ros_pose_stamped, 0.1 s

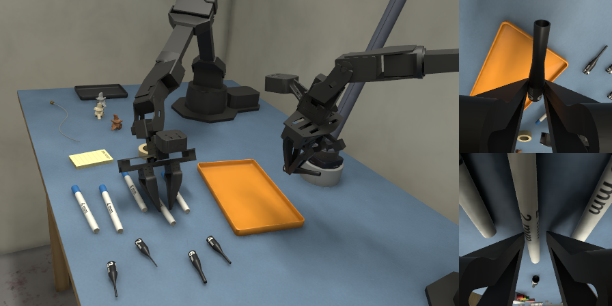R 413 -14 815, 1 50 -86, -100 4 1, 21. L 240 132 947, 11 -25 -96, 95 32 3, 13. Camera 718 596 1288, -53 -72 -45, -84 53 12
right_pose: {position: {x: 0.4131, y: -0.0138, z: 0.8153}, orientation: {x: -0.666, y: 0.699, z: 0.184, w: 0.185}}
right_gripper: {position: 0.0206}
left_pose: {position: {x: 0.2401, y: 0.1318, z: 0.9467}, orientation: {x: 0.577, y: 0.805, z: -0.068, w: 0.119}}
left_gripper: {position: 0.0131}

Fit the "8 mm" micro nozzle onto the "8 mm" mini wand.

right_pose: {position: {x: 0.4127, y: -0.0139, z: 0.8153}, orientation: {x: -0.666, y: 0.699, z: 0.184, w: 0.185}}
right_gripper: {position: 0.0210}
left_pose: {position: {x: 0.2185, y: 0.1365, z: 0.9516}, orientation: {x: 0.549, y: 0.829, z: -0.064, w: 0.091}}
left_gripper: {position: 0.0031}
